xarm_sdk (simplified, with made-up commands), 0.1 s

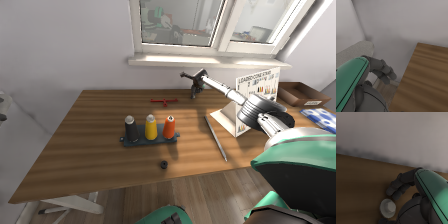R 654 -541 17, 1 0 -100, 62 -78 1, 40, tips 15 19 124, 24 75 125, 7 74 125, -10 40 66, -21 39 59. L 523 224 256, 21 -43 -88, -91 -41 -1, 58, tips 15 -10 125, 24 -83 126, 6 -83 126, -10 -40 66, -22 -40 59. Base. Head -28 34. Camera 165 -41 474, 61 -38 -69, -45 -89 9
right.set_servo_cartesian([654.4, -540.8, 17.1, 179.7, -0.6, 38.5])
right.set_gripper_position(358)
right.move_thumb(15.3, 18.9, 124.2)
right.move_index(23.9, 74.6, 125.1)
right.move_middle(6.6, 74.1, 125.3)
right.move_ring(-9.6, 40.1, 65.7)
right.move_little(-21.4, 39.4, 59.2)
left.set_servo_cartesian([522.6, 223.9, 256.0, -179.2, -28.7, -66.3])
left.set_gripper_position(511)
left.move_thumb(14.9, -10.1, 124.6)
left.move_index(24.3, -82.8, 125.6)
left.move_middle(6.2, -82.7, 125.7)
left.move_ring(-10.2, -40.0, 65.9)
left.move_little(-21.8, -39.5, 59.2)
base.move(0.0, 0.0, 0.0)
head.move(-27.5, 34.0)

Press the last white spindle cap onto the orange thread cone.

right.set_servo_cartesian([654.1, -541.1, 20.4, 179.6, -0.7, 38.5])
right.set_gripper_position(163)
right.move_thumb(15.3, 30.9, 124.3)
right.move_index(23.9, 63.6, 125.1)
right.move_middle(6.6, 62.1, 125.3)
right.move_ring(-9.7, 40.2, 65.5)
right.move_little(-21.3, 39.5, 59.0)
left.set_servo_cartesian([522.2, 224.1, 256.5, -179.1, -28.7, -66.3])
left.set_gripper_position(515)
left.move_thumb(15.2, -9.5, 124.6)
left.move_index(24.2, -82.7, 125.6)
left.move_middle(6.1, -82.5, 125.7)
left.move_ring(-10.2, -39.9, 65.9)
left.move_little(-21.5, -39.5, 58.9)
